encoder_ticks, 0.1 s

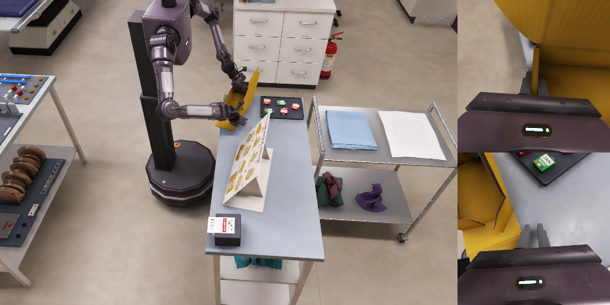R joints 12 48 -46 96 -34 -12 33, 458 -130 853, 36 55 -75, 86 -52 3, 15. L joints 30 55 -86 106 9 -42 71, 451 163 844, 63 -14 -76, -22 -97 -1, 9. Torso joints 858. Base. Camera 576 -1607 2181, -9 68 -73, 99 14 1
2190,2599,1530,3141,1663,1906,2420,15,2392,2670,1064,3249,2149,1568,2854,9,858,0,0,2048

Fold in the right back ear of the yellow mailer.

2150,2591,1523,3191,1705,1856,2435,15,2389,2666,1056,3243,2171,1573,2840,0,858,0,0,2048
